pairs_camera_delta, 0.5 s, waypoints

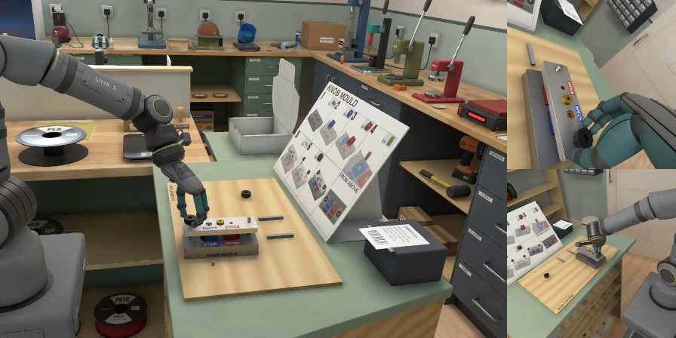R -126 96 925, -6 92 40, 72 32 -62, 30, tips 13 18 105, 20 60 105, 5 60 106. Base. Camera 1398, 5 -92 -39

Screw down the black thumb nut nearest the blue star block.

rotation rx=+3.6 ry=-58.5 rz=-26.2 grip=+3 thumb thumb_x=+0 thumb_y=-1 thumb_z=+0 index index_x=+0 index_y=+2 index_z=+0 middle middle_x=+0 middle_y=+2 middle_z=+0 | base forward=+1 left=+0 turn_left=+0.0
